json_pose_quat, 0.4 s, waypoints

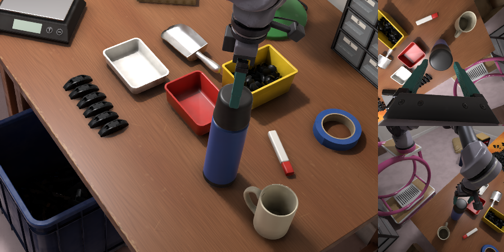R 99 -810 285, 0 1 -100, -72 70 0, 68. Camera -489 -196 1145, 49 -42 -76, -57 -82 9
{"arm": {"position": [0.099, -0.810, 0.285], "rotation": [0.002, -0.388, 0.921, 0.003], "gripper": 0.068}}

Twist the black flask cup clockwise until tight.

{"arm": {"position": [0.102, -0.790, 0.346], "rotation": [0.001, -0.384, 0.923, 0.003], "gripper": 0.080}}
